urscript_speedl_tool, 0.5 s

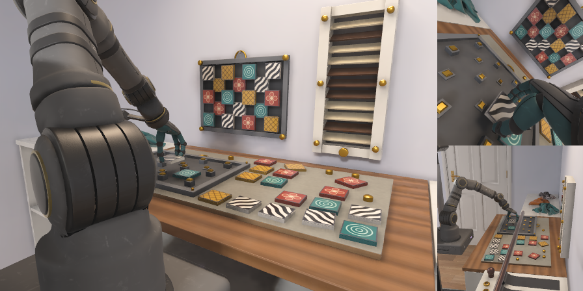R -139 200 797, 1 100 1, 57 -1 82, 51, tips 13 6 105, 18 70 105, 3 70 105. Base. Camera 270, 0 21 98, 100 1 0

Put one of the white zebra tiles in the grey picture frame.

speedl(in_tool([0.026, -0.003, 0.002, 0.00, 0.00, -0.02]), a=5)
rq_move(140)
set_thumb([0.000, 0.000, 0.000])
set_index([0.000, 0.000, 0.000])
set_middle([0.000, 0.000, 0.000])
set_base([0.000, 0.000, 0.000])
